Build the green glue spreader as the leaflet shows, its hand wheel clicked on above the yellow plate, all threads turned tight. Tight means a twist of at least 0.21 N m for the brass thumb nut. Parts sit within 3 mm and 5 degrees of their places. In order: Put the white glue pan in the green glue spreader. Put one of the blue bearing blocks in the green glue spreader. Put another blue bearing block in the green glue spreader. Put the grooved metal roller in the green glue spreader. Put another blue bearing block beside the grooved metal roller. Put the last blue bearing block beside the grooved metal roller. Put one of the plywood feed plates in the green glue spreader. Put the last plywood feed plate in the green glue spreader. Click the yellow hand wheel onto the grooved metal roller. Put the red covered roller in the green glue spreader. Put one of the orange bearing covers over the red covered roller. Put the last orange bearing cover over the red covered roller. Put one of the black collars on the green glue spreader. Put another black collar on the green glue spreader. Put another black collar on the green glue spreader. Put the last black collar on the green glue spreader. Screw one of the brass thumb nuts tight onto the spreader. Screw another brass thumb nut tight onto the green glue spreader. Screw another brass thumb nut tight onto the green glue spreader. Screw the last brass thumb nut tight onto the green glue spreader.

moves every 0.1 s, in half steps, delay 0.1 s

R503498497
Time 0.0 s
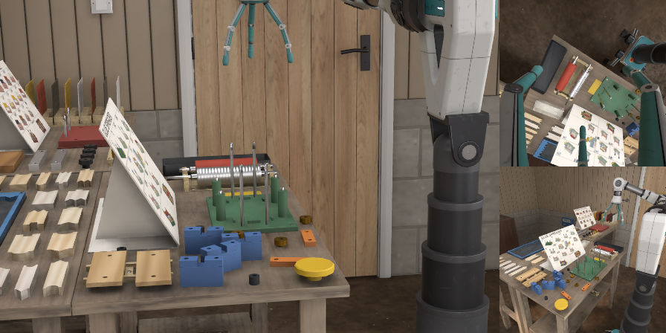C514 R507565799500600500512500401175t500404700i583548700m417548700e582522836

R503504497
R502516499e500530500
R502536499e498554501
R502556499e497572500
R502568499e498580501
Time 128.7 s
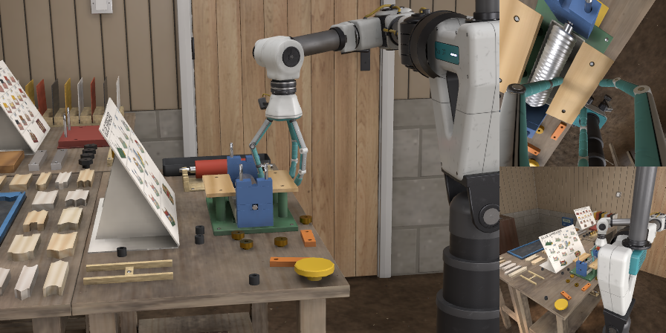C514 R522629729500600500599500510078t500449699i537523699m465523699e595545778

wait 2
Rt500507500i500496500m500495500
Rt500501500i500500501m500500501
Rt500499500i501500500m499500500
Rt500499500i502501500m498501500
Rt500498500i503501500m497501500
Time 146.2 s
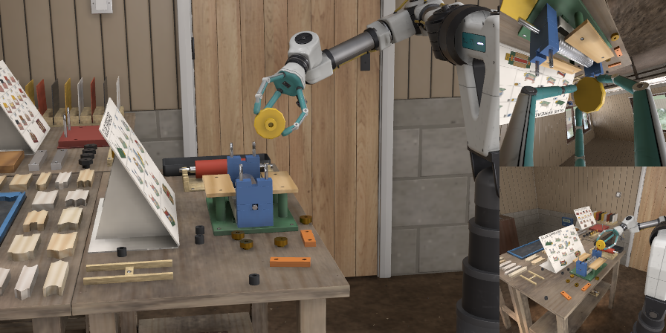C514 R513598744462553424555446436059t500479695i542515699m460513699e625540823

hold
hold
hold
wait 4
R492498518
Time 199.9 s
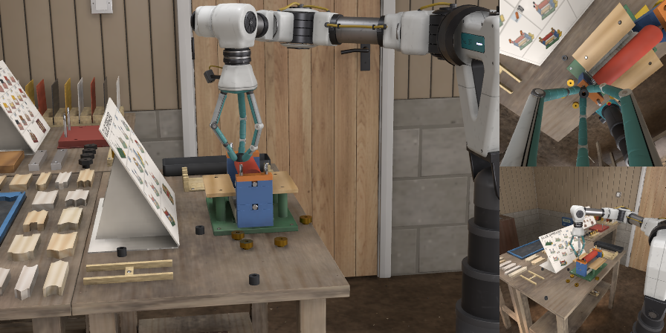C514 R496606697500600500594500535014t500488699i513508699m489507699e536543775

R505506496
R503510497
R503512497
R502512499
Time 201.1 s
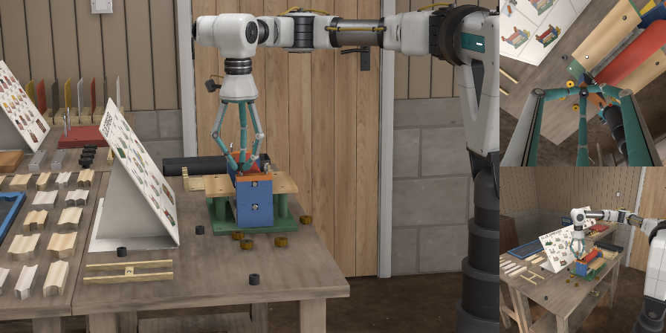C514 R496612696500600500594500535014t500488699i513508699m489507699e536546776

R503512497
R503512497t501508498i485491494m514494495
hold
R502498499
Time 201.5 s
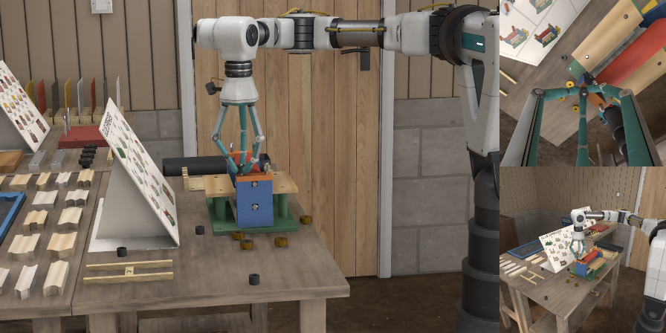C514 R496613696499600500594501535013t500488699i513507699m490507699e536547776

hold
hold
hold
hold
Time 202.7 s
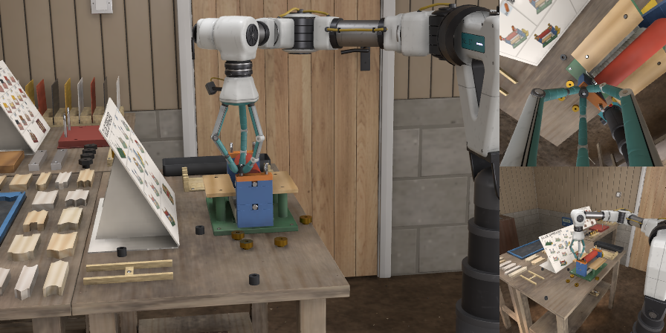C514 R496613696500600500594501535014t500488699i513507698m489507699e536547776

R500500497
R500500494
R503502495
R503504497
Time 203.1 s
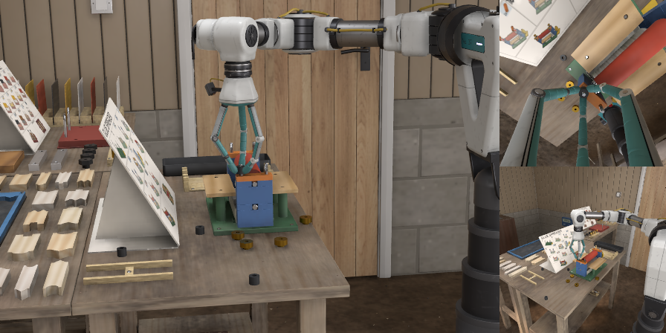C514 R496613696500600500594500535014t500488699i513507699m490507699e536547776

R503506497
R502506499t501508498i484492494m512494496
hold
R503502497
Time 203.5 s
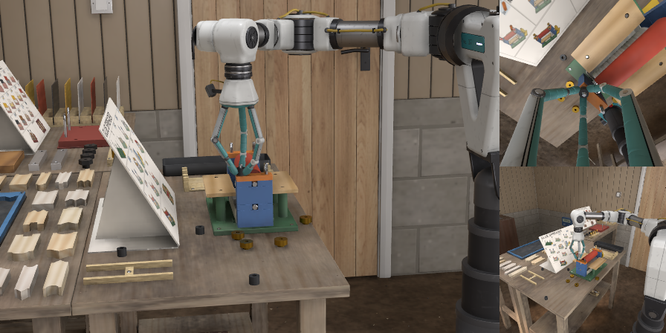C514 R496615696500600500594500535014t500488699i513508699m490507699e536547776

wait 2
Rt501505498i490495496m508496497
Rt500501499i497499499m502499499
Rt500499500i501500500m499500500
Rt500499500i501501500m499501500
Rt500498500i501501500m498501500
Rt500497500i501501500m497502500
Rt500494500i504502500m494503500
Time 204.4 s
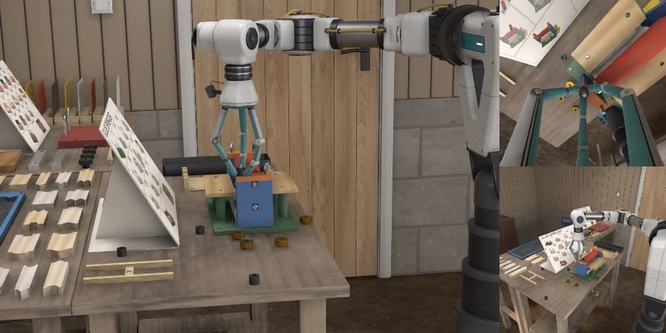C514 R496615696500600500594501535018t500486699i516509699m488508699e536548776

Ri504502500m493504501
Rt500496501i502501501m493503502
Ri499500501m496501501
R503490500t500498500i499500500m499500500
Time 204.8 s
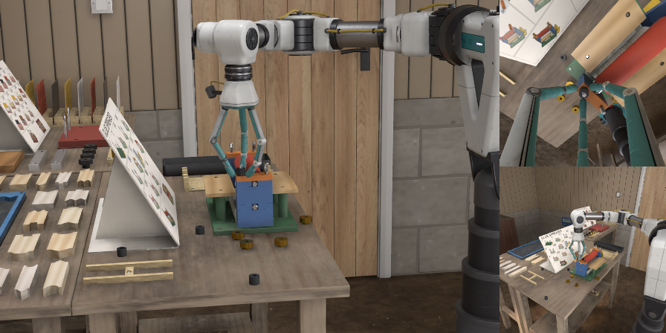C514 R496615696500600500594500535030t500480699i519511699m481511700e536548776

R503470500t500499500
R502448493i501500500m501500500
R503438470
R505448442500498500500
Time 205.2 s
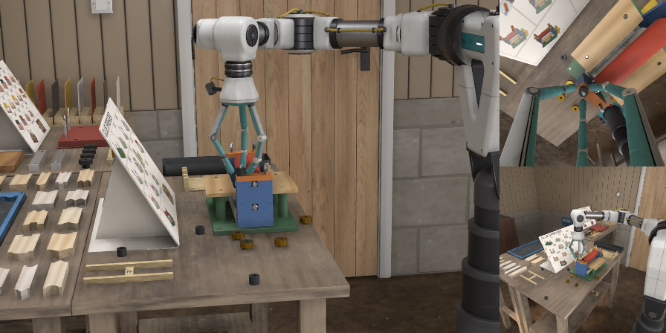C514 R496611696500600500594501535031t500478700i519511699m481511700e536545775

R509480410
R510512384
R512536372
R513548366
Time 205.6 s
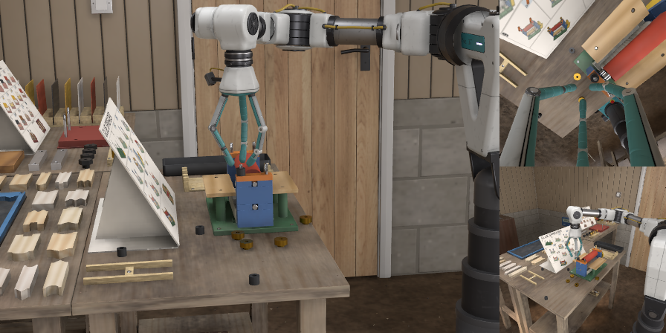C514 R497609681500600500593500536031t500478700i519511700m481511700e530545763

R511550365
R513552366498498501500
R513552366
R513552366
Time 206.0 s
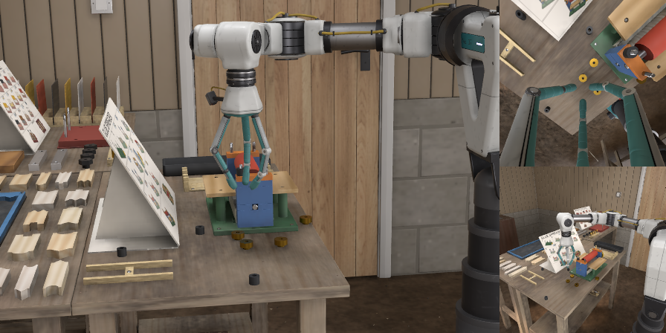C514 R498616662500600500593500537031t500478700i519511700m481511700e525549745

R513550366
R511550365
R511550365
R513552366500498500500
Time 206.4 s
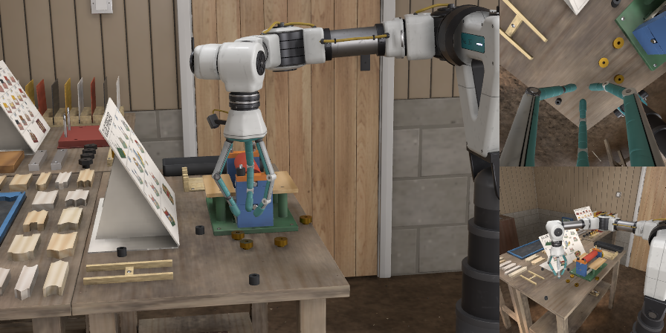C514 R499624642500600500593500537031t500478700i519511700m481511700e523553725

R514550371
R510550384
R510552417
R506554452
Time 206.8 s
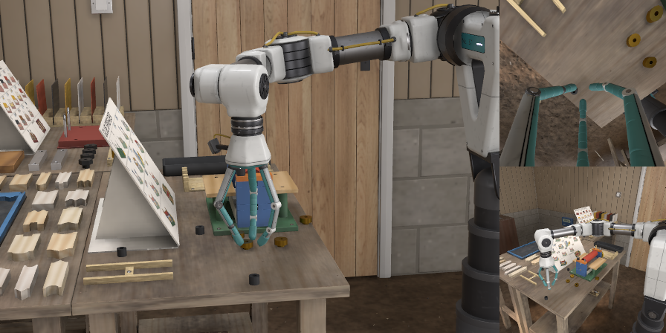C514 R501632622501600500593499538031t500478700i519511700m481511700e526557706

R504546478
R502534493
R503520497
hold
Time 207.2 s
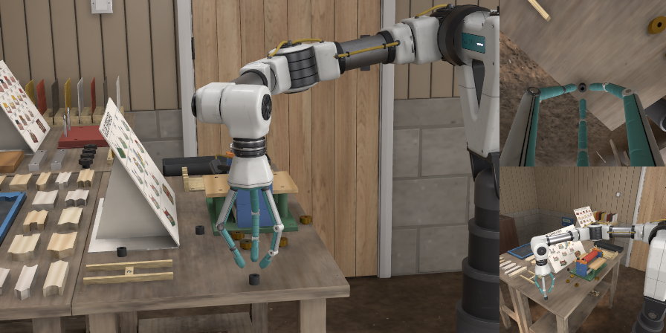C514 R501640618501600500593499538031t500478700i519511700m481511700e527560704

hold
hold
R503512497
R502526496
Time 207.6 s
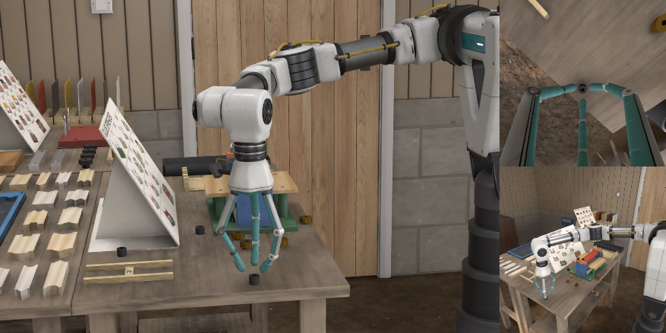C514 R501641618500600500593500538031t500478700i519511700m481511700e527561704

R502536496501500502500
R502536496
R503526497
hold
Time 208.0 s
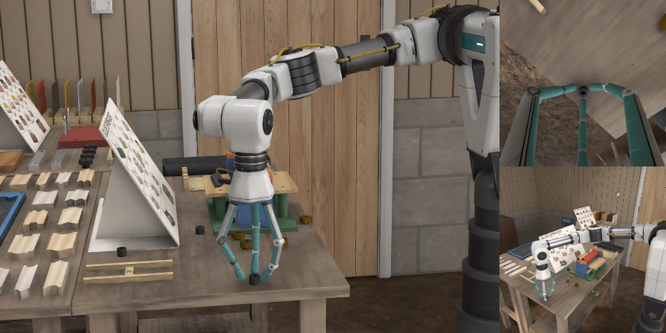C514 R501646618500600500593500538031t500478700i519511700m481511700e528563703

hold
Rt500503500i497499500m503498500
Rt500509500i493496500m507495500
Rt500501500i498499500m502499500
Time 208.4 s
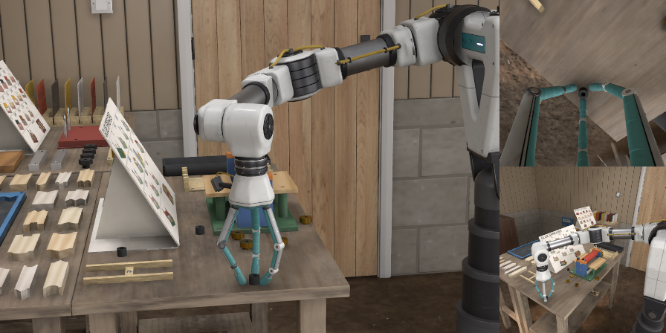C514 R501647618500600500593500538024t500482700i516509700m484509700e528564703

Rt500506498i493496497m507496497
Rt500503500i498499500m502499500
Ri497498501m503498501
Rt500500499i498499500m502499500
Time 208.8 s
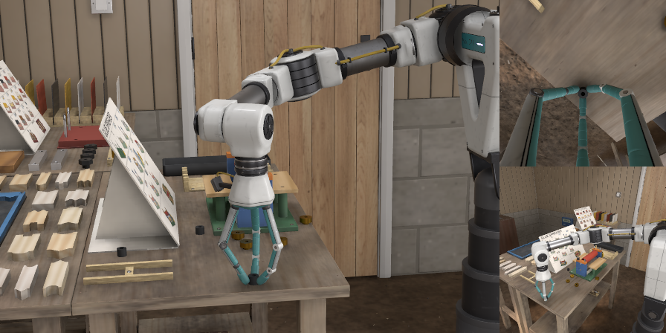C514 R501647618500600500593500538017t500486700i513508700m487508700e528564703

Rt500504498i492495497m508496497
Rt500508496i488493494m513493494
Rt500509497
Ri488494495
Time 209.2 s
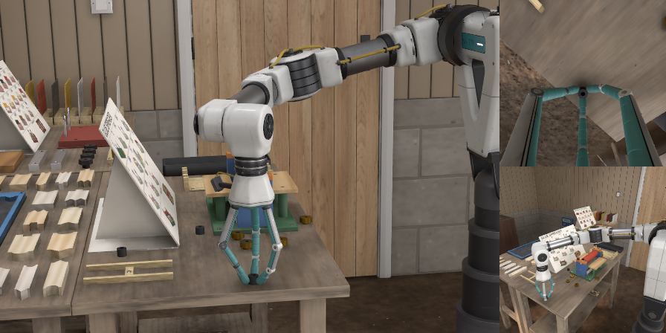C514 R501647618500600500593500538014t500486698i512507699m489506699e528564703

Rt500507498
hold
hold
R502474499500498500500
R501450502500494500500
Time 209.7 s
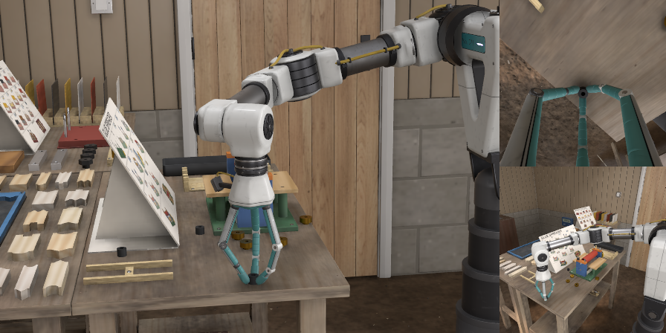C514 R501647618500600500593500538014t500486698i512507699m489506699e528563703

R503420516498486501500
R506404534500476500500
R511410567500470500500
R514424597500468500500
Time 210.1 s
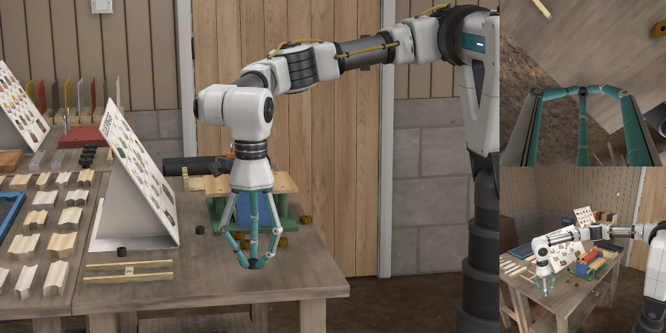C514 R501636621499600500589501545014t500486698i512507699m489506699e525557709

R517440619500468500500
R517446629502468499500
R516448630502468499500
R516450630502466499500i488493495m512496495
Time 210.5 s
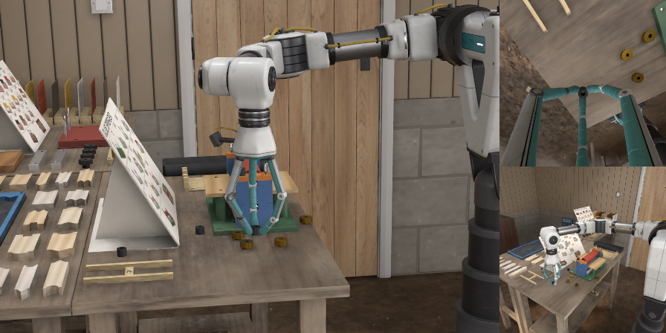C514 R503626639499600499580501560014t500486698i512507699m489506699e523552729

R517450631502466499500
R517450631502468499500
R517450631502468499500
R519450630502468499500
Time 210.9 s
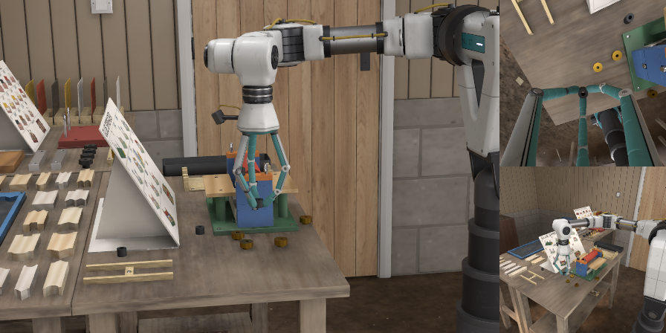C514 R506619659499600499568502573014t500486698i513507699m489507698e526549749

R517450629502468499500
R517450629502468499500
R516452627502468499500e551476615
R515454620502470499500
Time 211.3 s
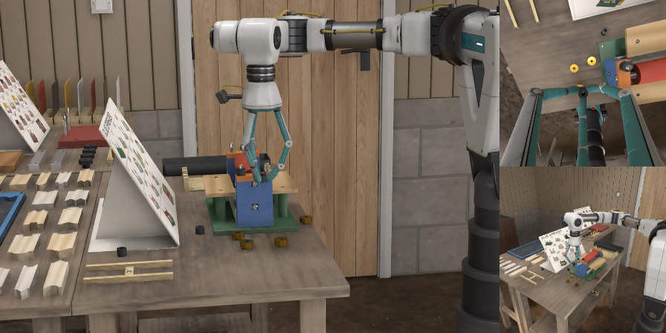C514 R508611680499600499555501584014t500486698i513507699m489507698e532546768

R515462602502474499500
R512472580503480500500i486494495m511495496
R508488552503486500500
R505502530
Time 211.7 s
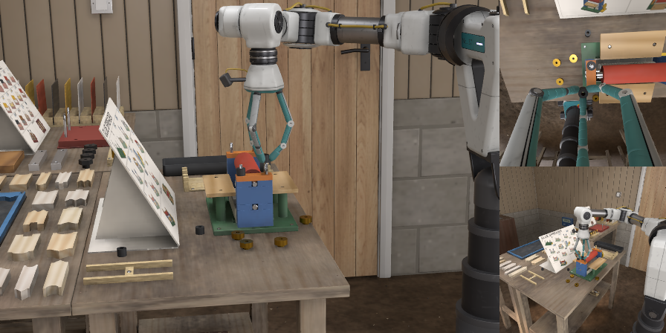C514 R510606696499600499543501590014t500486698i512507699m489507698e539543780

R503508513502496499500
R504506505
hold
hold
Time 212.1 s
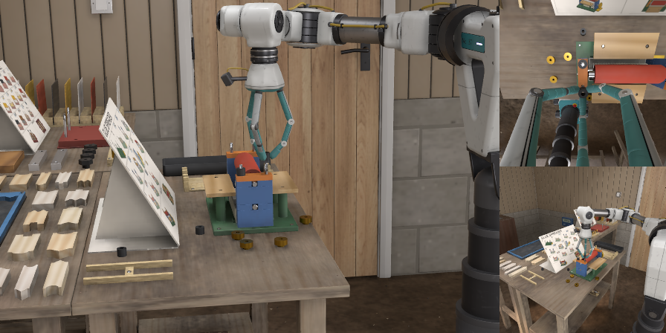C514 R510607699500600500540500591014t500486698i512507699m489507698e540544782

hold
R503500497
R505500496
R505504496
R505508496
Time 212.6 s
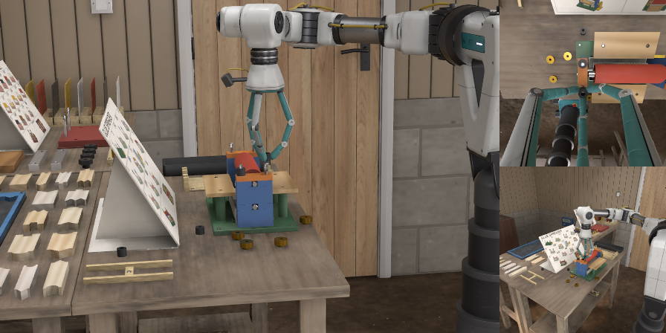C514 R510607698500600500540500591014t500486698i512507699m489507698e540544782

R503510497
R503512497
R502512499
R502512499
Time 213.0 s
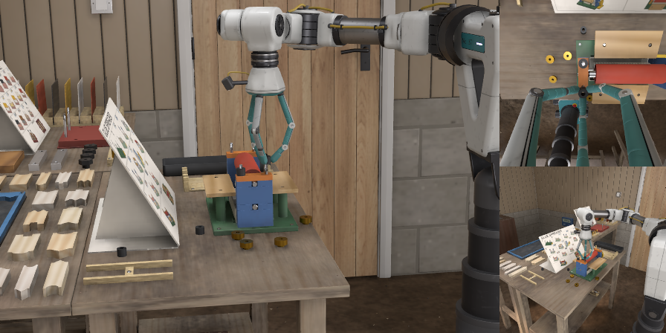C514 R511609698500600500540500591014t500486698i512507699m489507698e540545782

R502512499
R503512497
R503512497
R503514497
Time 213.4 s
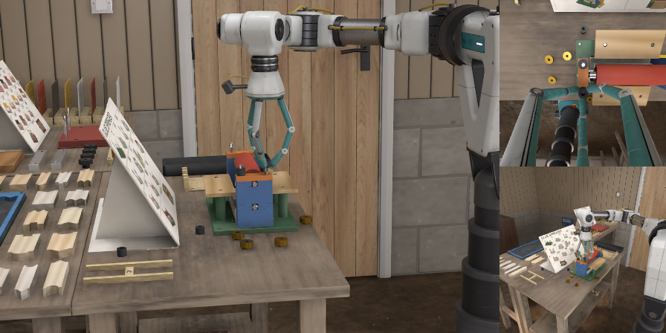C514 R511612698500600500540500591014t500486698i512507699m489507698e540546782

R503514497t500506499i486493494
R503512497
R502512499
R502512499
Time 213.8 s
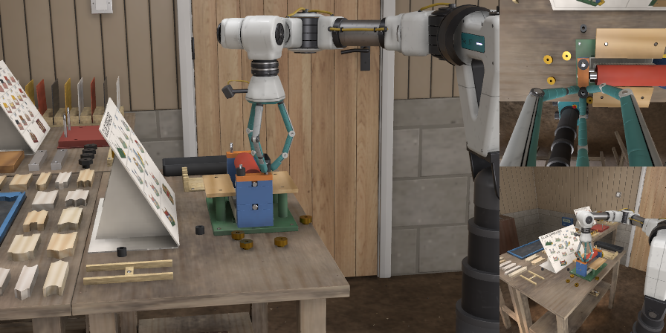C514 R511613698500600500540500591014t500486699i512507698m489507698e540547782

R502514499
R502494499
hold
hold
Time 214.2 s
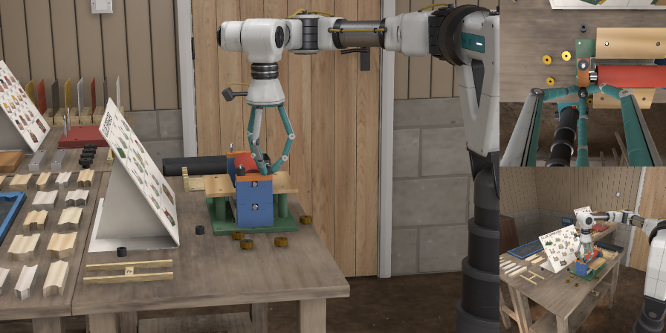C514 R511614698500600500540500591014t500486699i512507698m489506698e540547782

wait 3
R503498497
R505498496
hold
R504500499
R503500500
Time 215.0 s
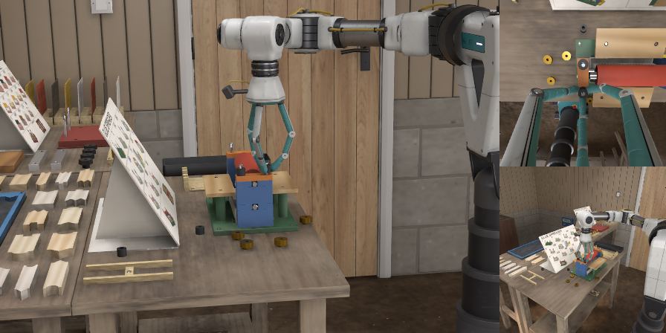C514 R511614698500600500540500591014t500486699i512507698m489506698e540547782

Ri487493495m511497496
R499498498
R499498496
R500498494
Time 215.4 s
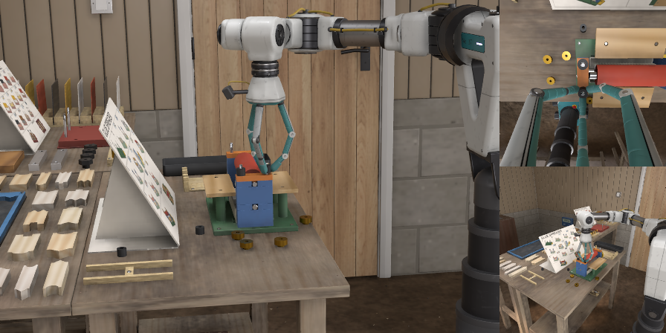C514 R510614698500600500540500591014t500486699i512507698m489507698e540547782

R503500495
R504502499
R504504499
R503506500
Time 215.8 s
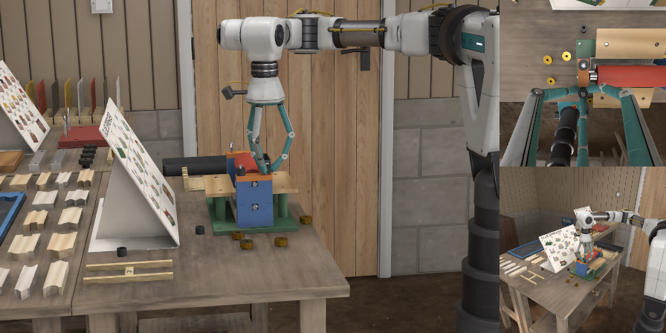C514 R510614698500600500540500591014t500486699i512507698m489507698e540547782

hold
hold
hold
hold
